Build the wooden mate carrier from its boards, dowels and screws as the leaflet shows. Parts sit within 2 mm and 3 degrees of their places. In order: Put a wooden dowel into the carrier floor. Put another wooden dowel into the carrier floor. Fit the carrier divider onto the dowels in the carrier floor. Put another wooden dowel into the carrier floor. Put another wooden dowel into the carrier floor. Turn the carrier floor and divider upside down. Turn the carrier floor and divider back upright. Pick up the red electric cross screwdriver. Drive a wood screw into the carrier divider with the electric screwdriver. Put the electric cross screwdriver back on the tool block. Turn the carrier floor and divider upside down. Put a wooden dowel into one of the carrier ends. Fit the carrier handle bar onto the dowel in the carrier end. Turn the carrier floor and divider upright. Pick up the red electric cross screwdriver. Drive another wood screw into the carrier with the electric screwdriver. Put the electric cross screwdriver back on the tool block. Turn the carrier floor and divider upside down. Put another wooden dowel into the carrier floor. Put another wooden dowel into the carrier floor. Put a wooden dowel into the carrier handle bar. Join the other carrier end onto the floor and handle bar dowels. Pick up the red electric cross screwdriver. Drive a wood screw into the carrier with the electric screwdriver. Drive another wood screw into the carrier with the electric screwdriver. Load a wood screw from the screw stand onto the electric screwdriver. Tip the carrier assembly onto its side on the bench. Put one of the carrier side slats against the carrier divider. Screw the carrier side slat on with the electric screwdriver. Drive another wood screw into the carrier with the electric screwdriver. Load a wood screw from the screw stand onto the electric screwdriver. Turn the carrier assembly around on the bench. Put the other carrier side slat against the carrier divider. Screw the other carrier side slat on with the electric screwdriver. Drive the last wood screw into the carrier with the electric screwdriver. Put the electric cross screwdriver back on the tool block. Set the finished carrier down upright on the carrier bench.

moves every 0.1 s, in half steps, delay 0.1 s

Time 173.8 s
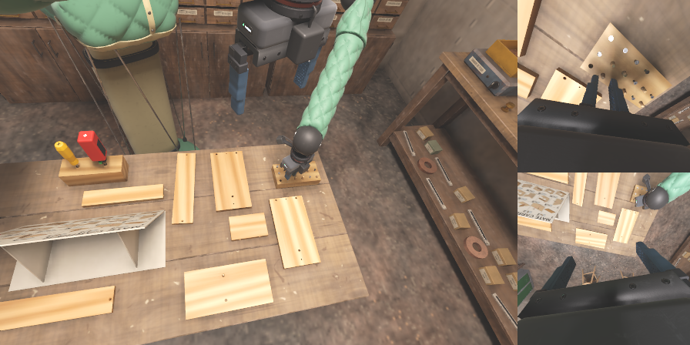C559 R512570324500600500582500558110e391532292 L556703368500600500582500558020e590588475

L493498497
hold
hold
hold
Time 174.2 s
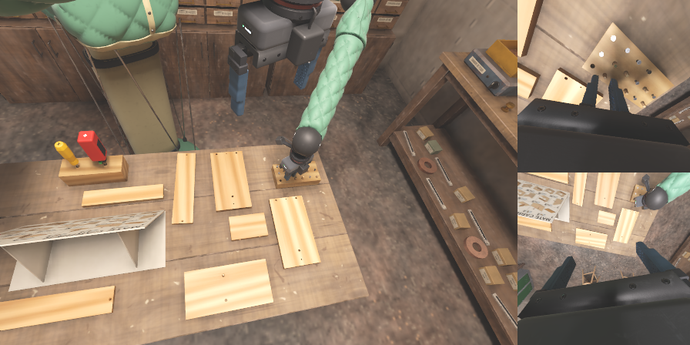C559 R512570324500600500582500558110e391532292 L555703367500600500582500558020e589588474

hold
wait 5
L498508502
L498518502
L498524502
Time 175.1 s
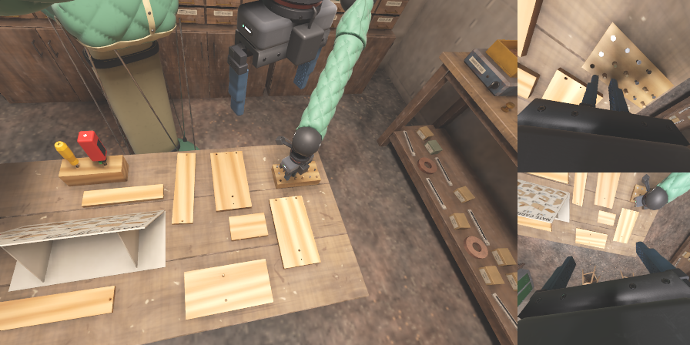C559 R512570324500600500582500558110e391532292 L555705368500600500582500558020e589589474

L498520502
L498512502
hold
hold
